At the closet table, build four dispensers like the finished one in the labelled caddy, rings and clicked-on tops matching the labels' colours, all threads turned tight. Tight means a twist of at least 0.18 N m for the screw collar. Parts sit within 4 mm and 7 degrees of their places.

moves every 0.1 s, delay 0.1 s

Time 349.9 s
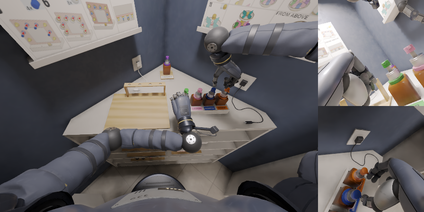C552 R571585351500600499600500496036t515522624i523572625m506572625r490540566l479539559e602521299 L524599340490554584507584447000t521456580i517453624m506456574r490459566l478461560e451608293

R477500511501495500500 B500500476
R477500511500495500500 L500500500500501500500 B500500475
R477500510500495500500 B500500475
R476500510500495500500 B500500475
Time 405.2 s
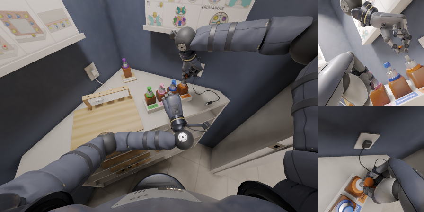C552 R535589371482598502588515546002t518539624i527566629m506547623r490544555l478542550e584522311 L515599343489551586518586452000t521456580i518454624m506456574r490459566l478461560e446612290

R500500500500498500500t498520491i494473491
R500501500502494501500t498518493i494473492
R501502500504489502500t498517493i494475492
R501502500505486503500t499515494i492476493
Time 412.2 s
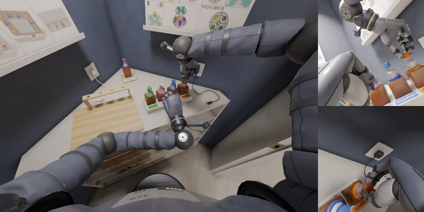C552 R536593375500600500568500574015t515531624i524560626m506562626r490540560l479540555e582522312 L515599343489551586518586452000t521456580i518454624m506456574r490459566l478461560e446611290

R499500500500517500500
R499500500500518500500
R500500500500518500500r499501499l500501499
R500500500500516500500
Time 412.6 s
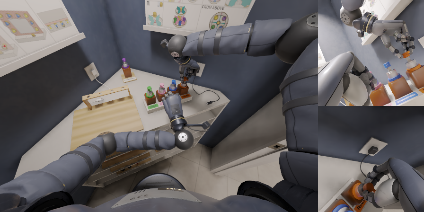C552 R536593375500600500584500555015t515531624i524560626m506562625r490541558l479540553e576524314 L515599343489551586518586452000t521456580i518454624m506456574r490459566l478461560e446611290

R500500500500510500500
Rr500502499l500501499
R500500499
hold
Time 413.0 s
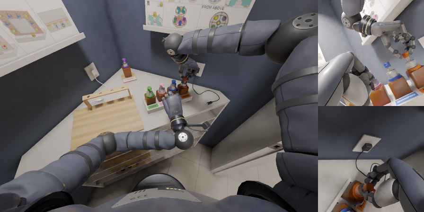C552 R536593375500600500590500544014t516531624i524560626m506562625r490542556l478542552e574524315 L516599343489551586518586452000t521456580i518454624m506456574r490459566l478461560e446611290

hold
R500500500500497500500
R500500500500495500500t500506499i499497499m500496499
R500500500500496500500t500502500i500499500m500499500
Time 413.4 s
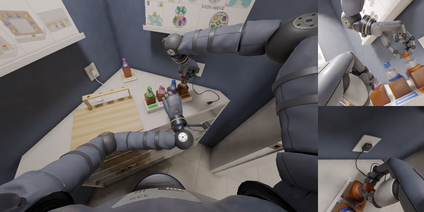C552 R536593375500600500589500546014t516531624i524560626m506562626r490543556l478542551e575524314 L516599343489551586518586452000t521456580i518454624m506456574r490459566l478461560e446611290

Rt500499500i500501500m500501500
Rt500498500i500502500m500502500
Rt500497500i500504500m500503500
Rt500496500i500505500m500504500
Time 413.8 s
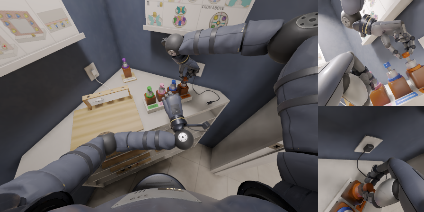C552 R536593375500600500587500549018t515529625i524562626m506563626r490543556l478542551e575524314 L515599343489551586518586452000t521456580i518454624m506456574r490459566l478461560e446611290

Rt500496500i500507500m500506500r500498503l501498503
Rr500499503l500499503
Rr500498506l500498505
Rr500499505l500500503
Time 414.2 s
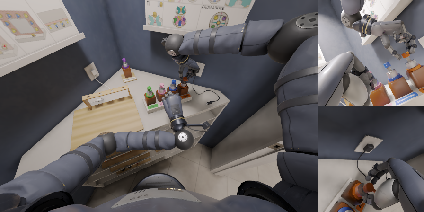C552 R536593375500600500587500549029t515525625i524569626m506569626r490542559l478540554e575524314 L515599343489551586518586452000t521456580i518454624m506456574r490459566l478461560e446611290

Rr500500504l500500503
Rr500500502l501500502
Rr500500502
Rl501500501
Ri499500500r500500502l500500501
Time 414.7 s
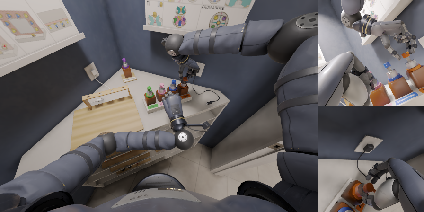C552 R536593375500600500587500549030t515525625i524569626m506570626r490541566l478540559e575524314 L515599343489551586518586452000t521456580i518454624m506456574r490459566l478461560e446611290

hold
Rl500499501
hold
R500496500
R500491500
R500489500
R500490499t500505500i500495500m500495500
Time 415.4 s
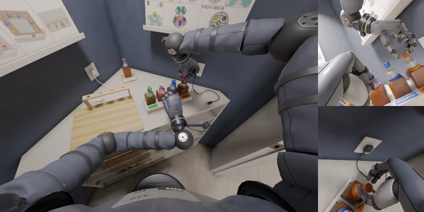C552 R536591375500600500587500549030t515525625i523569626m506570626r490541566l478539560e575523314 L515599343489551586518586452000t521456580i518454624m506456574r490459566l478461560e446611290

R502494500t500506500i500494500m500494500
R503497501t500506500i500494500m500494500
R503499501t500501499i500499499m500498499
R501500500t500505498i500497499m500496498r500500499l501500499
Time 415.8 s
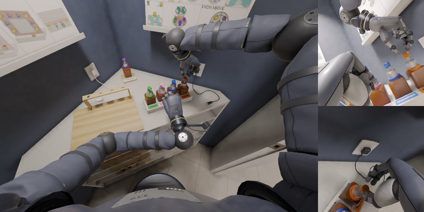C552 R536588375500600500587500549018t515531625i523563626m506564626r490541566l478539560e576522313 L515599343489551586518586452000t521456580i518454624m506456574r490459566l478461560e446611290

Rt500502500i500497500m501497500l501500500
Rt500503500i500498500m500498500
Rt500500501i500499501m500498501
Rt500503500i500496500m500495500
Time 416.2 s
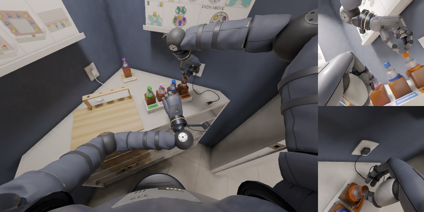C552 R537588375500600500587500549012t515534624i523561625m506561625r490541566l479539560e576522313 L515599343489551586518586452000t521456580i518454624m506456574r490459566l478461560e446611290

Rt500504500i500495500
Rt500504500i500494500m500494500
Rt499504500i500495500m500495500
Rt499504500i500494500m500495500
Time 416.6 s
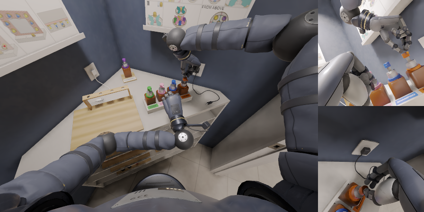C552 R537589375500600500587500549002t516537624i524555626m506554626r490541566l479539560e576522313 L515599343489551586518586452000t521456580i518454624m506456574r490459566l478461560e446611290

Rt500504500
Ri500498499m500499500
R500502500t501505499i499497499m500497499l500500499
R500505500t501509497i499495498m500495498r500500497l500500498
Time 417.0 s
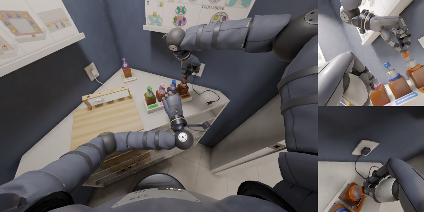C552 R536589375500600500587500549000t515541625i524551626m506551626r490541566l479539560e576522313 L515599343489551586518586452000t521456580i518454624m506456574r490459566l478461560e446611290

R500506500t501507497i499496498l501500497
R500505499t500504499i499497499m499498499r500500497
R500506500t501509496i499496498m499496497r500500497l500500497
Rt501511496i499494498m499495497
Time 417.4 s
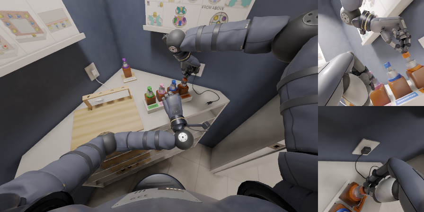C552 R536590375500600500587500548000t515542624i524551626m506550625r490540562l479539556e576523314 L516599344489551586518586452000t521456580i518454624m506456574r490459566l478461560e446612290

Rr500500497l500500498
R501505500i498494498m500494498r500500497l501501498
Ri498495498m500495498l501501498
R501507500r500501498l500501498
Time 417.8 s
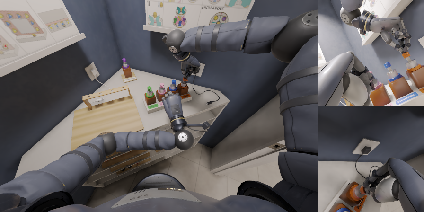C552 R536590375500600500587500549000t515543623i524550625m506549625r490540559l479540553e576523314 L516599344489551586518586452000t521456580i518454624m506456574r490459566l478461560e446612290

R501510500i498494498m499495498
R501512500r500501498l500501499
R501515501i498495498m500496498r499501499l500501499
Rm500496498
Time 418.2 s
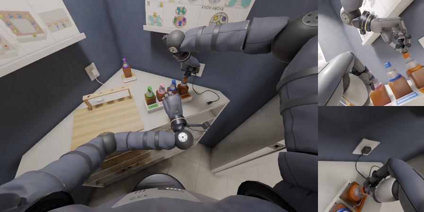C552 R536590375500600501587500549000t515543623i524549625m506548624r490541557l479541552e576523315 L516599344489550586518586452000t521456580i518454624m506456574r490459566l478461560e446612291

Rr500501499l500501499
Ri498493497m499495498r500502499
hold
R502513501
R502507500 L500498500e501503497
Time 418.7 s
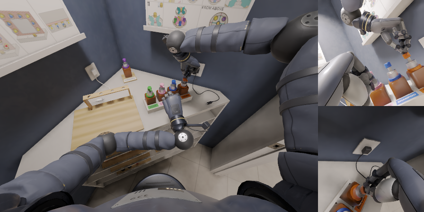C552 R536590376499600501587500549000t515543623i524550625m506548624r490543556l478542550e576523315 L516599344489550586518586452000t521456580i518454624m506456574r490459566l478461560e446612291

R502498500t501509497i498494498m500496498 L500495498e501506494
R502485497499498499500t501501499i500501500m501503500r500499502l500499501 L498489493e502508491
R502471490500496500500t500487501i501514501m501516501r500498505l501499503 L496482488e503509488
R503465477501493500500t500478501i500523500m500523501r500496507l501498507 L494475483e505509488
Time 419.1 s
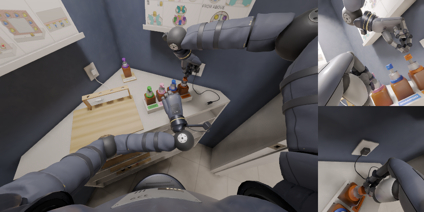C552 R537584373500600500586500551000t515540623i524553626m506554625r490542558l478541552e578519311 L514594340490551585518585451000t521456580i518454624m506456574r490459566l478461560e446615286

R504468467501490500500t500479501i500519500m500520501r500498507l500498505 L494473481
R505472464500488500500i499512499m500511500l500499502 L495476483
R505476467499488500500t500495500r500500502l500500502 L496479487e503492509
R504483475499491500500i500502500r500500502 L497486491e501489513
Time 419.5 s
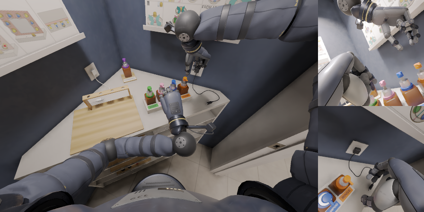C552 R539572359500600501577500564039t515520624i523574625m506574626r490540565l478539557e589511303 L512584333490551586518585451000t521456580i518454624m506456574r490459566l478461560e448615286

R502489484499494500500 L498491494e500491511
R500495492l501500501 Le500495505
L499499499
R500501500500500500500l500500501
